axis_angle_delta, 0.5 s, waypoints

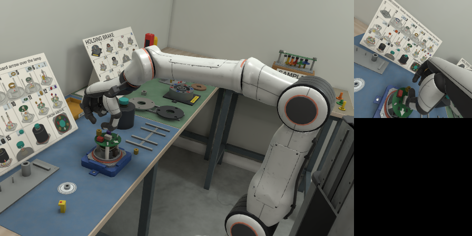R 518 -279 975, 5 -4 -100, 84 -54 7, 11, tips 24 44 155, 25 90 157, 9 62 105, -14 57 94, -30 55 85. Base. Camera 355 604 1489, -8 -89 -45, -99 2 14

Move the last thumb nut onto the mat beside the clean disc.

position: -0.2 0.1 -2.0; rotation: 0.24 -0.96 0.13 0.5; gripper: 1.1; thumb: 0.0 0.0 0.0; index: -0.1 0.0 0.0; middle: 0.0 0.0 0.0; ring: 0.0 0.0 0.0; little: 0.0 0.0 0.0
base: 0.0 0.0 0.0
